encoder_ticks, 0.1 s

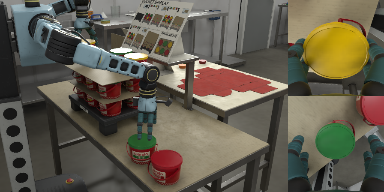R joints 69 94 -92 99 -92 68 -50, 363 -511 136, 0 1 -100, -56 -83 0, 112, tips 18 -66 131, 19 66 131, -19 66 131, -19 -66 131. L joints 101 38 -79 135 108 -97 114, 285 85 352, 0 1 -100, -96 -27 -1, 105, tips 20 60 132, 19 -61 132, -19 -61 132, -19 61 132. Torso joints 712. Base. Camera -66 -1444 675, 38 85 -37, 91 -41 -1
2837,3114,1001,3175,1000,2816,1475,112,18,-66,131,19,66,131,-19,66,131,-19,-66,131,3194,2486,1152,3579,3282,940,3344,105,20,60,132,19,-61,132,-19,-61,132,-19,61,132,712,0,0,2048

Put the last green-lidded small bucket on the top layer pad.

2838,3115,1002,3178,999,2817,1478,112,18,-65,132,19,66,131,-19,65,132,-19,-65,131,3207,2422,1151,3571,3293,958,3416,90,19,19,133,21,2,127,-17,2,127,-17,-3,127,712,0,0,2048
